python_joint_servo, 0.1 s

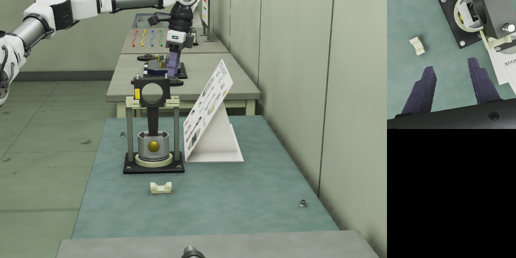R joints -76 110 94 68 72 103 -159, 667 410 322, -17 1 -99, 20 98 -2, 42. Torso joints 663. Base. Camera 621 -1170 641, 6 95 -30, 100 -7 0
arm.servo_j([-1.333, 1.924, 1.642, 1.184, 1.257, 1.801, -2.781])
arm.gripper.move(0.042)
torso.move(0.663)
base.move(0.000, 0.000, 0.000)

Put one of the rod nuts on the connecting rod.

arm.servo_j([-1.323, 1.898, 1.651, 1.245, 1.260, 1.762, -2.840])
